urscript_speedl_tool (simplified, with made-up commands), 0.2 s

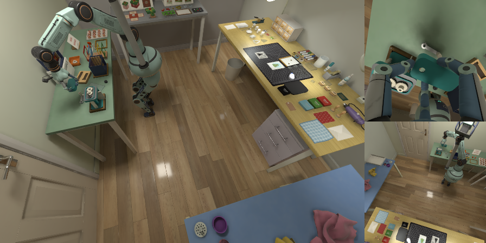R -788 774 747, -1 100 -1, -26 0 97, 54, tips 0 -32 145, 33 17 146, -32 17 146. Base. Camera 1760, 1 86 51, 100 -1 0

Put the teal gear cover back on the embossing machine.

speedl(in_tool([-0.186, -0.143, -0.122, 0.00, 0.00, 0.00]), a=5)
rq_move(184)
set_thumb([0.000, 0.000, 0.000])
set_index([0.000, 0.000, 0.000])
set_middle([0.000, 0.000, 0.000])
set_base([0.000, 0.000, 0.00])
